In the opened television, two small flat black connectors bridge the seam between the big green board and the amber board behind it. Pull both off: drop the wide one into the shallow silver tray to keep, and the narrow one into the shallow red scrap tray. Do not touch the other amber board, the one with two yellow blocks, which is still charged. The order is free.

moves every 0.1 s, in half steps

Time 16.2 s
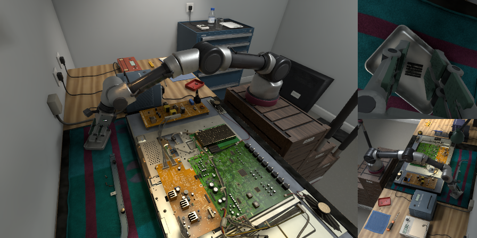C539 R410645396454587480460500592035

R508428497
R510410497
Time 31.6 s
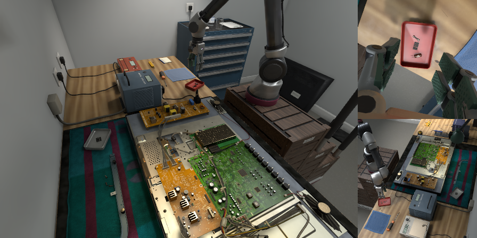C539 R526617526500600500438500578060

hold
hold
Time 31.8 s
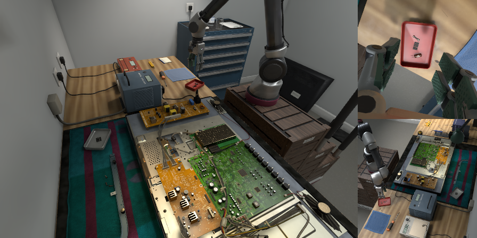C539 R526617526500600500438500578060

done
